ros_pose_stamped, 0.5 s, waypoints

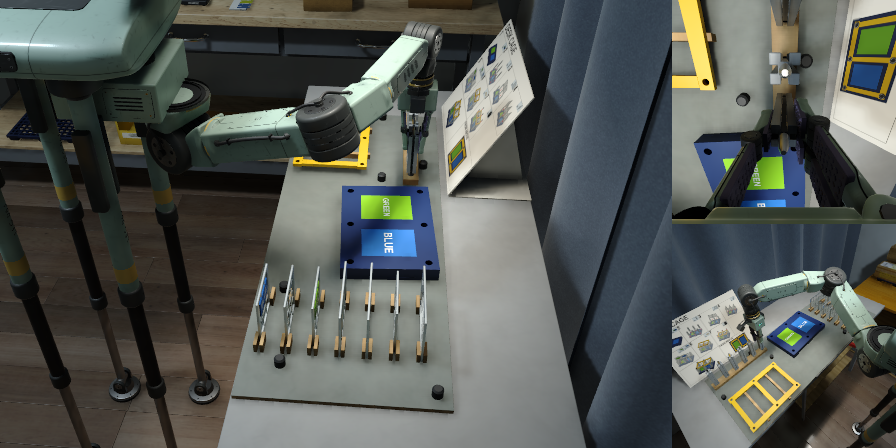R 702 183 934, 0 0 -100, 100 1 0, 21. Base. Camera 636 -1171 1767, -6 78 -62, 100 8 0
pose: {position: {x: 0.7021, y: 0.1833, z: 0.9345}, orientation: {x: -0.705, y: -0.709, z: 0.001, w: 0.001}}
gripper: {position: 0.0214}
base: {forward: 0.0000, left: 0.0000, turn_left: 0.000}

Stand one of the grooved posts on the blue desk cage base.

pose: {position: {x: 0.7020, y: 0.1832, z: 0.9602}, orientation: {x: -0.705, y: -0.709, z: 0.000, w: 0.001}}
gripper: {position: 0.0116}
